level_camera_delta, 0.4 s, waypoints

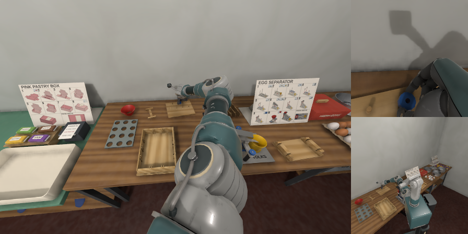R 33 599 766, -23 97 13, 48 0 88, 13, tips 15 27 124, 15 67 125, 6 44 65, -10 41 59, -21 40 53. Base. Head -65 45. Camera 626, 0 71 70, 100 0 0

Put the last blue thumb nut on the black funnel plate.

R492438488501500500487t501506499i501494499m500501499r500500500l500500500 B500500500
